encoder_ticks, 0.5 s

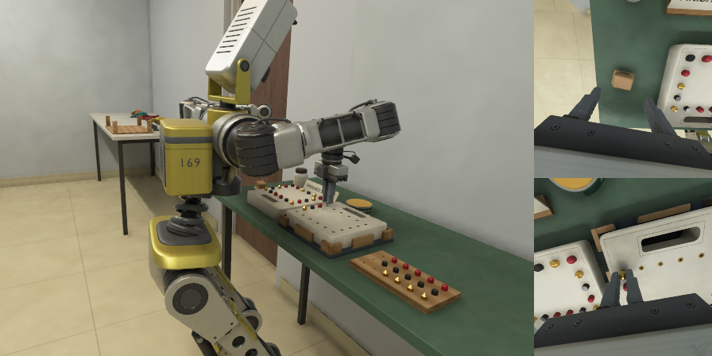R joints 103 2 -107 88 -76 74 -108, 397 58 69, -1 0 -100, 18 -98 0, 12. L joints 78 99 -75 119 93 -92 21, 303 436 109, 0 0 -100, 0 -100 0, 76. Torso joints 351. Base. Camera -187 -879 429, 35 90 -27, 93 -35 5
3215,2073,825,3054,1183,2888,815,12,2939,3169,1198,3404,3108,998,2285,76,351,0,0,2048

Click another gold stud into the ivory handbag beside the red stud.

3207,2073,819,3055,1175,2880,817,0,2939,3169,1198,3404,3108,998,2285,76,351,0,0,2048
